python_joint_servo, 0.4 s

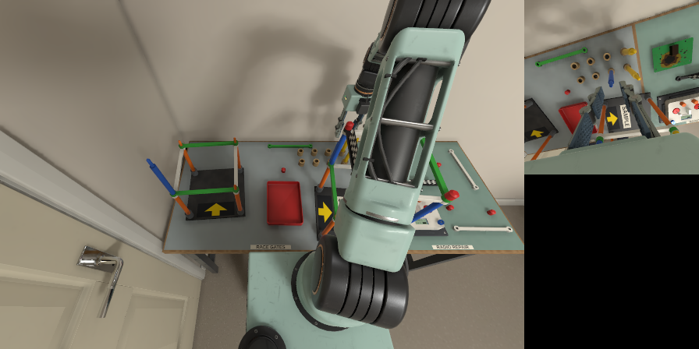R joints 14 44 -8 86 7 50 -24, 562 -182 216, 0 0 -100, 0 -100 0, 38. Torso joints 445. Base. Head 0 57. Camera -10 135 807, 54 0 -84, 0 -100 0
arm.servo_j([0.238, 0.769, -0.135, 1.510, 0.123, 0.876, -0.412])
arm.gripper.move(0.038)
torso.move(0.445)
base.move(0.000, 0.000, 0.000)
head.move(-0.002, 1.002)

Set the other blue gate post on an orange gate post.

arm.servo_j([0.238, 0.793, -0.132, 1.520, 0.126, 0.840, -0.411])
head.move(-0.003, 1.000)
